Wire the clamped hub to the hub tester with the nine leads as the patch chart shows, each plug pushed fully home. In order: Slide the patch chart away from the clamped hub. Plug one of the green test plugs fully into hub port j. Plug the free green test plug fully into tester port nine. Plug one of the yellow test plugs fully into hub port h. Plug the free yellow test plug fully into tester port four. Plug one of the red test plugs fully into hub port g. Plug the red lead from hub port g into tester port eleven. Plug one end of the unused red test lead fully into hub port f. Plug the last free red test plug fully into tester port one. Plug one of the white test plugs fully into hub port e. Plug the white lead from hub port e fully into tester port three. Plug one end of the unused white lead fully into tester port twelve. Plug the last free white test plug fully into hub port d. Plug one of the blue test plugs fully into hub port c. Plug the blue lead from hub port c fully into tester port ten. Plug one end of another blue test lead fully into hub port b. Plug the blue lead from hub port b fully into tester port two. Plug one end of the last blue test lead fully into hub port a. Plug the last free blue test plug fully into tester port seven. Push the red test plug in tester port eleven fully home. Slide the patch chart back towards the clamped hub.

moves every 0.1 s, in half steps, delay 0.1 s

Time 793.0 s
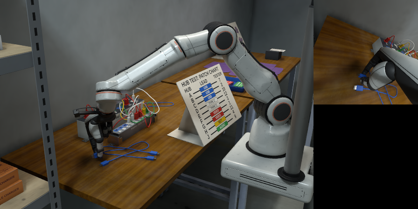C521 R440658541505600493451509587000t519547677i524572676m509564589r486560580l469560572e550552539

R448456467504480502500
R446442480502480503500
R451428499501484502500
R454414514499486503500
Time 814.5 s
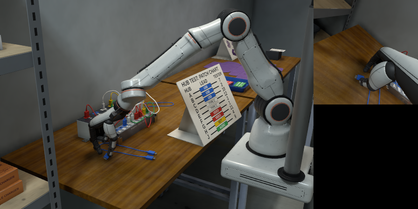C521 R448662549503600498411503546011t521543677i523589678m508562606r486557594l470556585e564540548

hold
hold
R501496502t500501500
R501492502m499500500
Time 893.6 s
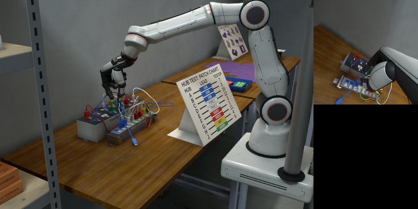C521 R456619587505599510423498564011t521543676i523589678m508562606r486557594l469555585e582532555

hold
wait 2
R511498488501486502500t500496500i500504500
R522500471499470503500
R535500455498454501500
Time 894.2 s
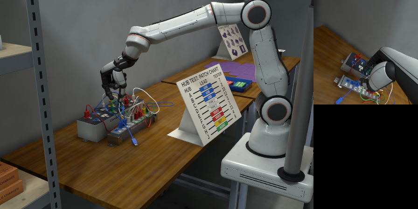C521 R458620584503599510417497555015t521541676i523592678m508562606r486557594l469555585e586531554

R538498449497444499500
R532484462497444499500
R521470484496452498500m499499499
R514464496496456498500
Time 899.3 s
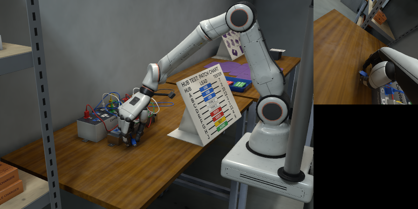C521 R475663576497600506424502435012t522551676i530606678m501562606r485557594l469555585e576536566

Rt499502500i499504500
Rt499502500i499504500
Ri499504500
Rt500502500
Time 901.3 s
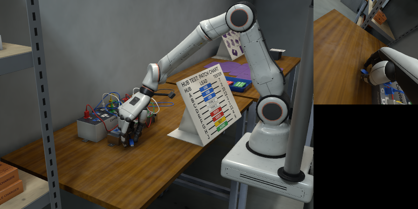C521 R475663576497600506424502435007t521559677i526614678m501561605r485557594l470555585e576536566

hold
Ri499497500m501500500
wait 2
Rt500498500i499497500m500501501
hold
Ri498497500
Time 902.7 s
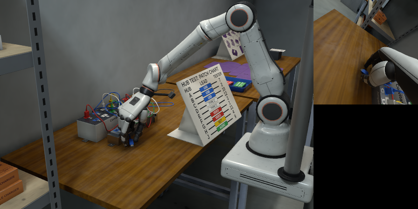C521 R475663576497600506424502435006t522559676i525611678m502561604r486557593l470555584e576536566

Rt499499501i498497500r500500501l500500501
Rt500501500i499497500
Rt500502500
Ri499497500
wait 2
Ri498499500m500501501
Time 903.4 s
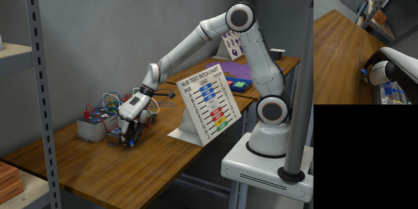C521 R475663576497600506424502435006t521559676i525612678m502561604r486557593l470555585e576536566

Rt501503498i499495499m500501498r500500498l501500498
Rt500501500i498497500m500501501r500500501l501500500
Ri499497500r500500501
Ri498497500l500500501
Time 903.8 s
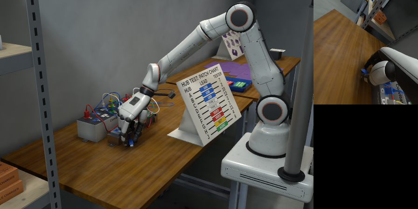C521 R475663576497600506424502435004t521560676i524611678m502561604r486557593l470555584e576536566

hold
hold
hold
hold
R503494501
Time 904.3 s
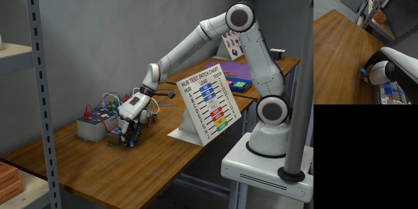C521 R475663576497600506424502435004t521560676i524611678m502561604r486557594l470555585e576536566

Rt500500499i499499500
R503494501t500504498i499495500m500501499r500500498l500501498
Rt500499500i499497500m500501502r499500500l501500500
Rm500501502r500500501
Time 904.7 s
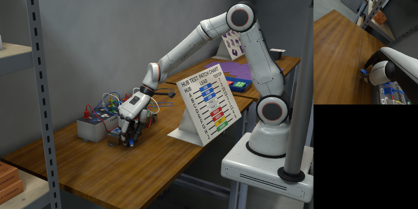C521 R476662576496600506424502435002t522562675i524611678m502561603r486557593l470556584e576535566

Ri498496500
Ri498496500
Ri498496500
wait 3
Rt500499500i498498500r500500499
Rt501503498i499494499m500501499r500500497l500501498
Rt501507497i499490499m500500496r500500496l501500496
Rm500499495r500500496l501500496
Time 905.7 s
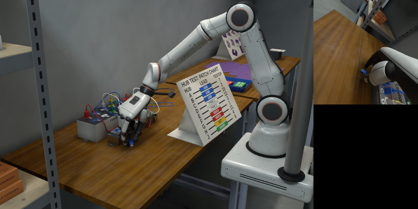C521 R476662576497600506424502435000t522563674i523608678m502560602r486557591l470556583e576535566

Rm500499495r500500496l501501496
Rt500502500i499495500m500500495r500500496l501501496
Rt499493503i499498500m501502507r500500505l500500505
Rt499489503i499502501m502502509l500499506
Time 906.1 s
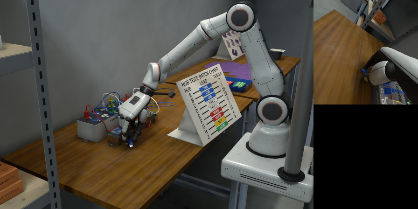C521 R476662576496600506424502435000t522564674i522603678m503559597r486557588l470556579e576535566

Rt500495501i500497500m503502507r500501504l500499504
Rt501503499i500490499m503502499r500501497l500501497
Rt500499501i499498500m502502503r500500501l500500501
Rt499500501i498496500m501502504
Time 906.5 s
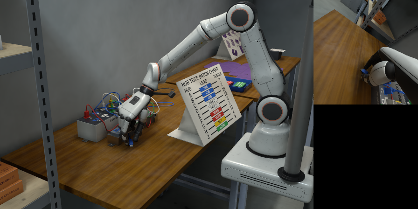C521 R476662576497600506424502435000t522560676i523602678m506560601r486557591l470556582e576535566

Ri498497500m501501504
Rt500502500
Ri499494500
Ri500494500
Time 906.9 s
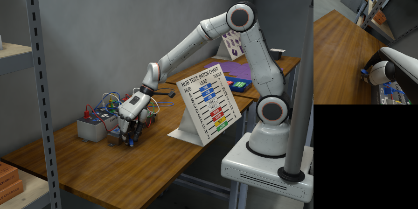C521 R476662576497600506424502435000t521560677i521602678m508561604r486557594l469555585e576535566

Ri500494500
Ri500493499
Rt500499500i500497500
R503502501t500504498i500494498m500501500r500500499l501500499
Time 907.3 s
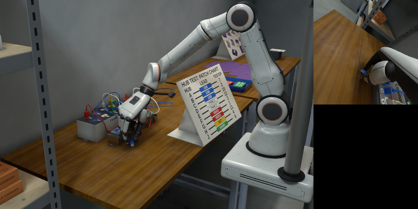C521 R476662576496600506424502435000t521559677i522598678m508561604r486557594l469555585e576535566

R503504501t501510496i501490497m501501497r500500496l501500496
Ri501489498m501500495
Rr500500496l501501496
Ri501490498m501500495r500500496l501501496
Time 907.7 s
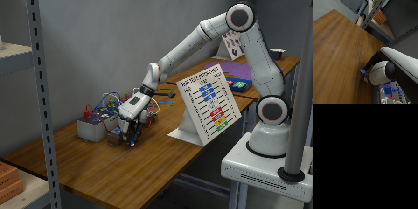C521 R476663576496600506424501435000t521561676i522597678m509561600r486557590l470556581e576535566

Rt502509497i501488497m501500496r500500496
Rt502511497i501487497m500500496r500501496l500501497
Rt502512496i501486497m500500496r500501496l500501497
Rm500500496r500501496l500501497
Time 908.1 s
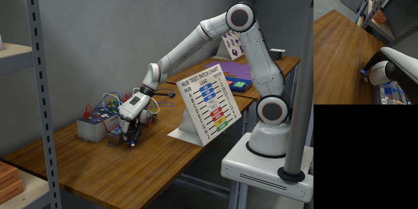C521 R476663576496600506424501435000t521561676i522596678m509561594r486557585l470557576e576535566

Rm500501496r499501496l500501497
Rl500501497
Rm500502498r499502498l500501498
hold
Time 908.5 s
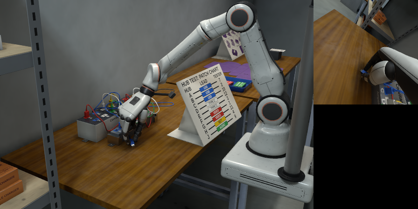C521 R476663576496600506424501435000t521562676i521596678m509563590r486559580l469559573e576535566

hold
R502496496m500501499r500502499
R503492491
R506492480499502498500
R509494466498504497500i501493498
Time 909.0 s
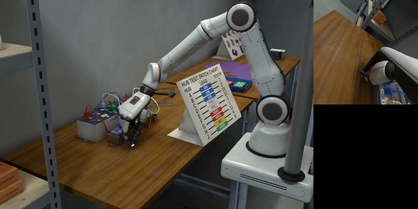C521 R476662575496600506424501435000t522567674i522590677m509564589r486561580l469559572e577535565

R510494457497506495500t500506498i501492498
R509496456497506495500i501491498
R509498458498506497500t500507498
R509502458496506498500i502490497
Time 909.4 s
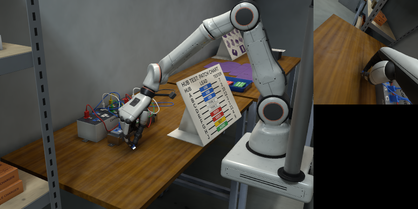C521 R477661566500600504421503439000t522568674i522590677m509564589r486561580l469559572e579533562

R509504463496506498500
R508504468496506498500t501507498i502489497
R508506476499506498500
R507508486499504498500
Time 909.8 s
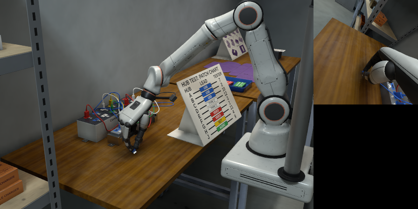C521 R479662558502600502418503443000t521567675i522590677m509564589r486561580l469559572e580533560

R504508492
Rt502510496i501490497
hold
hold
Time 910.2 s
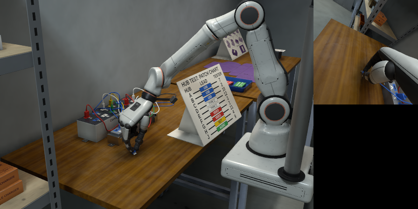C521 R479662557502600502417503444000t520566675i522589677m509564589r486561580l469559572e580533559

hold
R504504499t502507497i501493498
Rt501502499i501498499
Rt500499500i500501500
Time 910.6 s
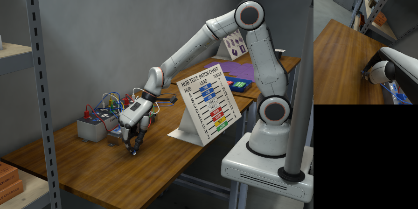C521 R479662557502600502417503444000t520567675i522590677m509564589r486561580l469559572e580533559

R503502501t500499500
R503502501t500498500i500502500
Rt501498500i500503500
Rt501492501i500507501m500500503r500499502l500499502
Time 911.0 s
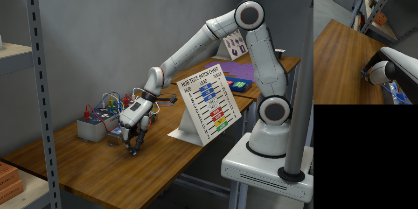C521 R479662557502600502418503444000t520564675i522591676m509564589r486561580l469559572e580533559

R503502501t501482501i499510501m500498507l500499504
Rt500482501i499510501m500499508r500497509l500498504
Rt500488501i499503501m500500509r500498506l501498508
Ri500497501m499500508
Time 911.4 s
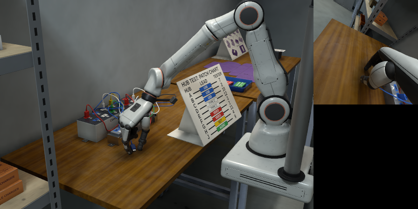C521 R479663557503600502418503443014t521546676i521602678m509563596r486558586l469557577e580533559

Ri501494500m500500503r500500503l501499506
Rt501499500i501494500m500500503
Ri500495500m500500503r500500503
Ri499495500r500500503l501500501
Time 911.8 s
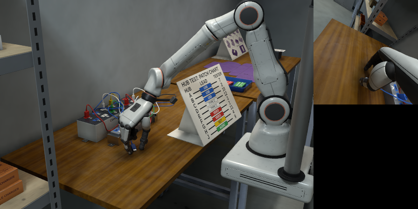C521 R479663557503600502418503443014t521544677i522596678m509562602r486558590l469555584e580533559

Ri499495500m500500502r500500503
R501496502i500496500
R501482502
R503464501
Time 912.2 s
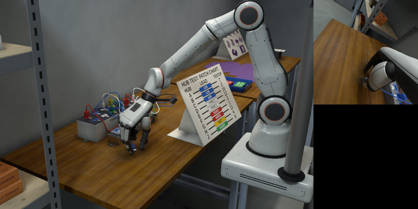C521 R479662557503600502418503443012t521543677i522591679m509562605r486558593l470555584e581533559

R502432503
R501402504
R499380506498500501500
R500376507
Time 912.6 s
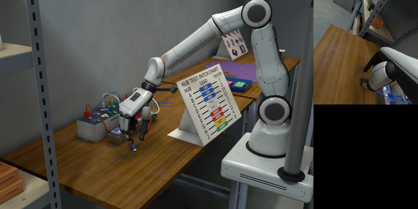C521 R479646557502600502418502443012t521543677i522590679m509562605r486558593l470555584e591530557

R496380512500502500500
R490392521500510500500
R475428543499528498500
R460464567499546498500
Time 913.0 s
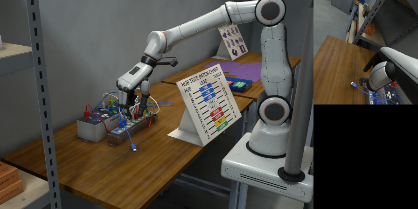C521 R477622561501600501414501449012t521543677i522590679m509562605r486558593l470555584e597528556

R460514567501548497500
R469554554501538497500
R480590535503520498500
R490612518
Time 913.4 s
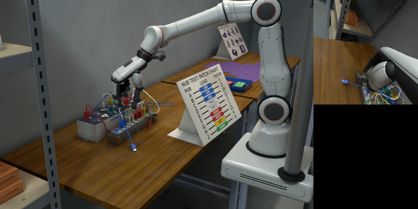C521 R469627573504600500403503476012t521543677i522590679m509562605r486558593l470555584e590530558

R498616504503502501500
R502606499502502499500
R504578495
R506550491
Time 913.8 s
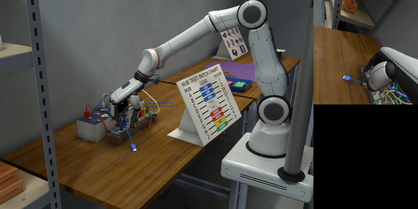C521 R468650574506600501403506478012t521543677i522590679m509562605r486558593l470555584e580533561

R506524494
hold
hold
hold
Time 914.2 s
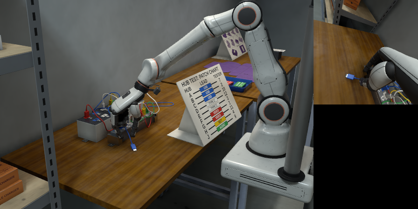C521 R468655574505600501403505478012t521543677i522590679m509562605r486558593l470555584e579533561

R508508487499506503500
R514520474501512504500
R518524469501514504500
R517522472499512506500
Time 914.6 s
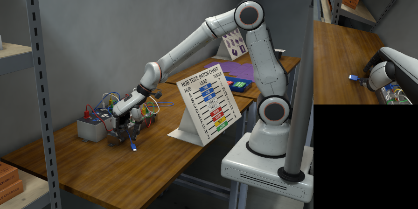C521 R470659569503600501401503485012t521543677i522590679m509562605r486558593l470555584e581532559

R511520483
R504516495
R502508499500500500500
R503502501
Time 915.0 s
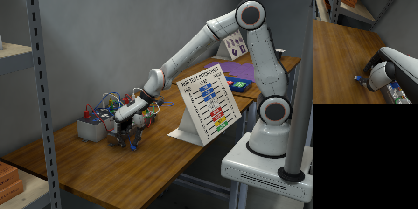C521 R471662567501600500401501488012t521543676i522590679m509562605r486558593l470555584e581532559

hold
hold
R506502501
R508502502
R509502503
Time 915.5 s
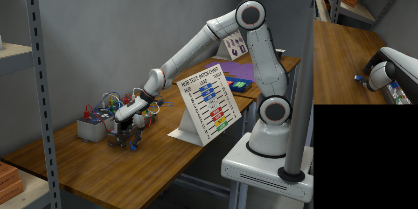C521 R472662567502600500401502488011t521544676i522590679m509562605r486558593l470555584e581532559

R511502505
R511502505
R509502503
Rt500499501
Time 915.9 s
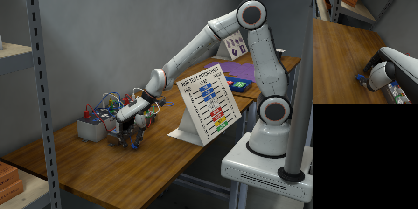C521 R473663568501600500401501488011t521544676i522590679m509562605r486558593l470555584e582532559

R504500502
hold
hold
hold
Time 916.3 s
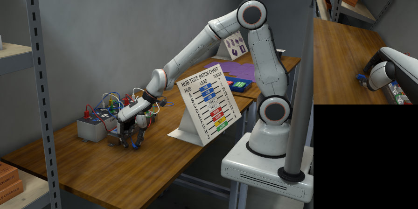C521 R474663568502600500401502488012t521542677i522590679m509562605r486558593l470555584e582532559

Ri502495500
Ri502494499
Ri502493499
Ri502493498
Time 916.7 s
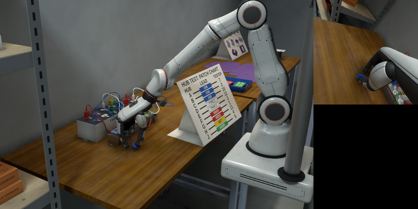C521 R474663568502600500401502488010t521542677i524585678m509562605r486558593l470555584e582532559

Ri502494499
Ri502494499
Ri501494499
Ri501493498
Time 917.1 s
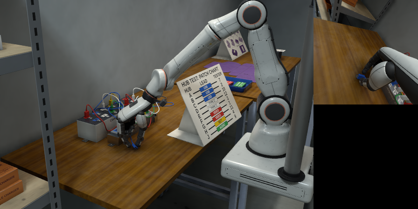C521 R474663568502600500401502488006t521542677i526577677m509562605r486558593l470555584e582532559

Ri501494498
Ri501494498
Ri501494497
Ri501494497
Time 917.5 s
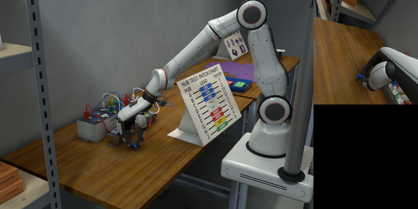C521 R474663568501600500401502488004t521541678i527571675m509562605r486558593l470555584e582532559

hold
hold
R503500501501500497500i501499500
R503502501500500493500
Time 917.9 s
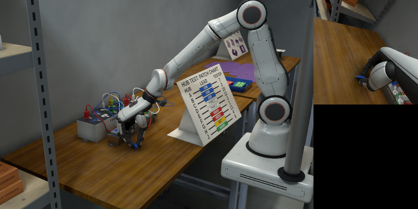C521 R474663568502600500401502488004t521540678i528568673m509562605r486558593l470555584e582532559

R503504501501500490500
R503504501501500490500
R504504502503500493500i500502501
R504504502501500494500i501504502
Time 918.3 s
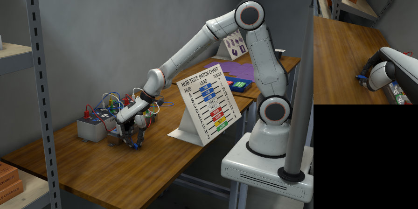C521 R474664568509600501401509488003t521541678i529569674m509562605r486558593l470555584e580533559

R503500501i501505502
R504500502i501503501
R506502501i500500499
Ri499498499
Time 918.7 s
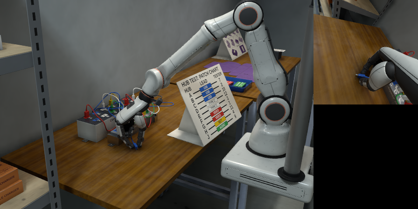C521 R475664568510599501401510488004t521542677i530573675m509562605r486558593l470555584e579533559

Ri498496498
Ri499496499
Ri500496499
hold
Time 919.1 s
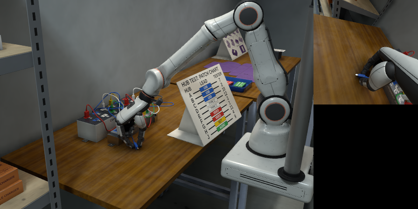C521 R475664568510599501401511488002t521543677i529570674m509562605r486558593l470555584e579533559

R503500501t500509498i494509503
Rt501515496i495505501m500500496r500500497l500501497
R503498501t502520495i497497499r500500496l501500496
R503498501t502515496i500493497m500500495r500500496l501501496
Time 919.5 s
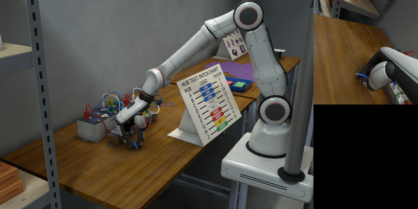C521 R475664568510599501401510488000t520547676i525574675m509562603r486558591l470556583e579533559

R503492501t502512497m500500495r500500496l501501496
R503482501t502512497i501489496r500500496
R501478502m500500496r500501496l500501497
R501486502m500500496r500501496l500501497
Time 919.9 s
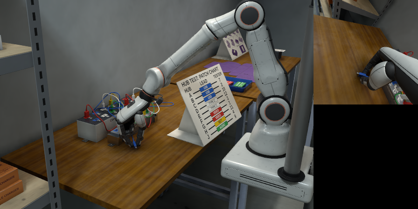C521 R475662568510599501401510488000t520548676i524574675m509563597r486558586l470557578e581532559

hold
Rt502514496m500500496r499501496l500501497
hold
Rt501514496i502490496m500500496r499501497l500501497
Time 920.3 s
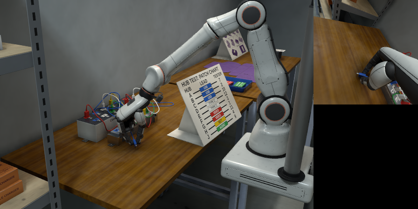C521 R475661568510599501401510488000t520548677i524574676m509563593r486559582l470558574e581532559

R503496501t501515496i502489495m500501497r500502498l500501498
R502480499500502500500i502488495
R498456501500504500500t502516496i502487495
R492426503500512500500
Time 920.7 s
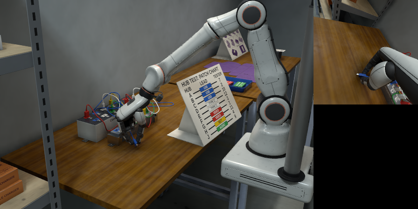C521 R475658568510599501401510489000t518548677i524573675m509564589r486560579l469560572e584531558

R485408503500520500500
R473398503502526499500
R463398505502530499500
R445408507502534499500
